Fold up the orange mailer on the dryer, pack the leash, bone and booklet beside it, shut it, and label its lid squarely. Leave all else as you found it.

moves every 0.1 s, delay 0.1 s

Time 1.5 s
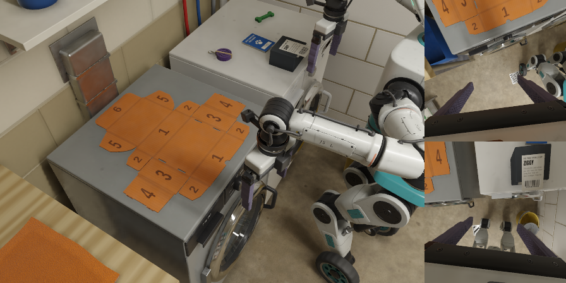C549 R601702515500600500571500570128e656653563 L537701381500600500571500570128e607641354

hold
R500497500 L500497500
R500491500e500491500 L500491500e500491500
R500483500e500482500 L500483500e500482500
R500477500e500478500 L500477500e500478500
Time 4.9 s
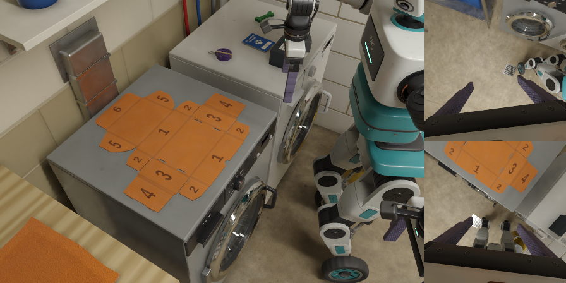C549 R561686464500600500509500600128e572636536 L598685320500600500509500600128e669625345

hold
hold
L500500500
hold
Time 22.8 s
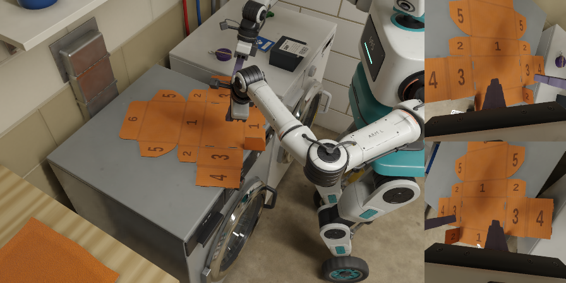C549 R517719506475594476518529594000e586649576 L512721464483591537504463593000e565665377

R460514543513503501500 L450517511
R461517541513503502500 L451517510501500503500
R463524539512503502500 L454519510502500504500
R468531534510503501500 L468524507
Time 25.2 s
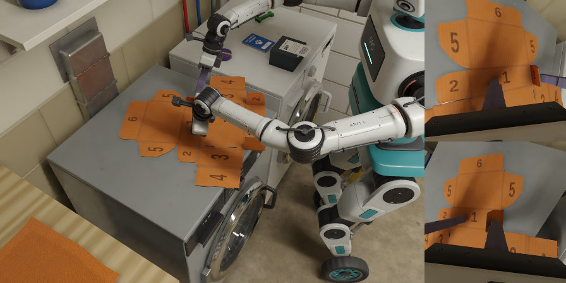C549 R490732499471591472514533593000e574661555 L487739470478589541507460591000e561674397

R497526484496499501500 L501507500
R498519493 L501494500
R499513497500500500500 L500481496498500500500
R500513499 L496485474493498500500
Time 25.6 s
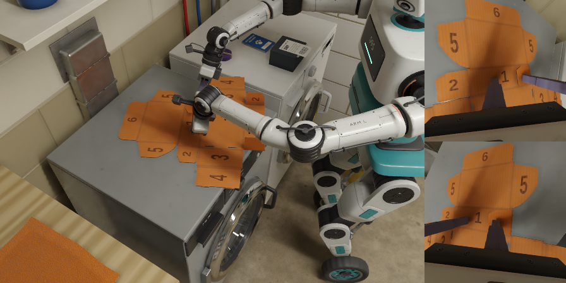C549 R489737495470590468513537592000e573664553 L487735469478589539507461592000e560671396

L493498448488496501500
L492505437486496501500
L492506437485496501500
L492506438484496501500
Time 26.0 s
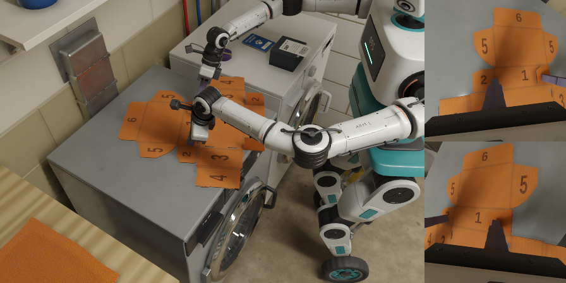C549 R489737495470590468514537592000e573664553 L484734444474595519502481598000e562667387

L493508441485496501500
L495513462490497500500
L497516487496498500500
L499512512
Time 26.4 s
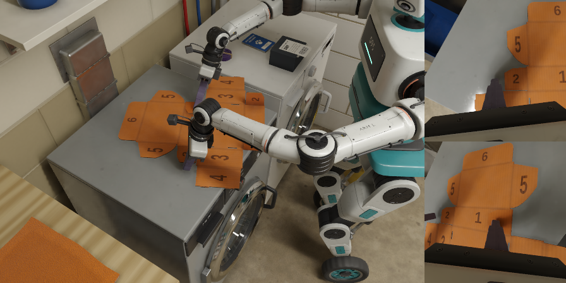C549 R489737495470590468514537592000e573664553 L483739427473596503497496600000e563666383

L501505525
L501503522
L500500512
L500494511
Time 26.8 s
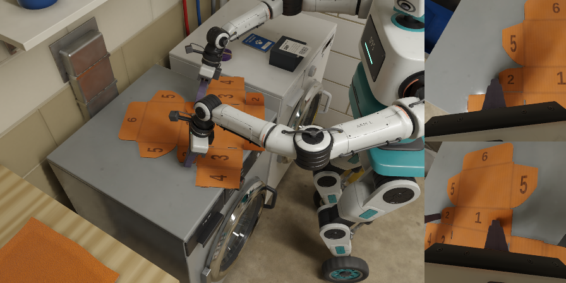C549 R489737495470590469514537592000e573664553 L483739432472596501496498600000e562666387

L500486511
L501481514
L501480516
L501482519
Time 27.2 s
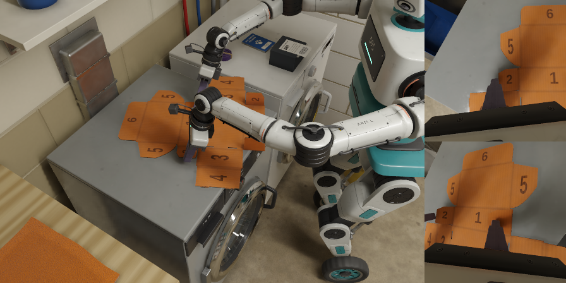C549 R489737495470590469514537592000e573664553 L483732434472596501496498600000e561663388

L501484522
L502489524506503499500
L502495527511504499500
L503504536516505498500
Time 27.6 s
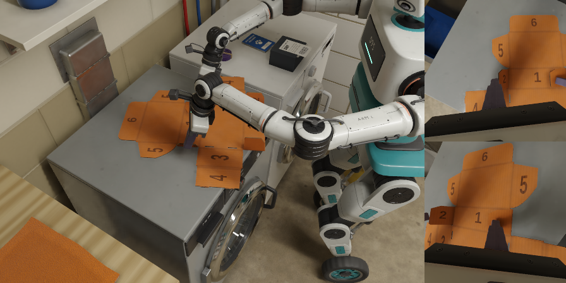C549 R489737495470590468514537592000e573665553 L484724442472596509499490600000e560660389

L504514545519506497500
L503521544517505498500
L503525539513504498500
L501528528508502499500
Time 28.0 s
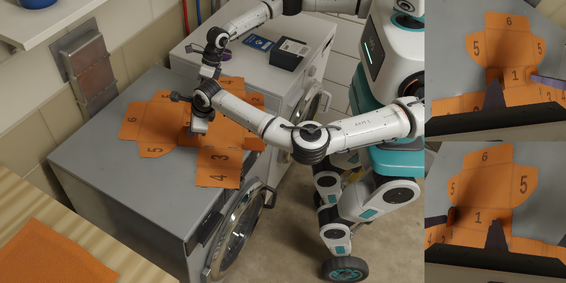C549 R489737495470590468514537592000e573664553 L486732461478591533505467594000e561669392

R501510500 L500523517
R501492499 L499496507501500500500
R501470499 L499469503
R499451500 L499454501
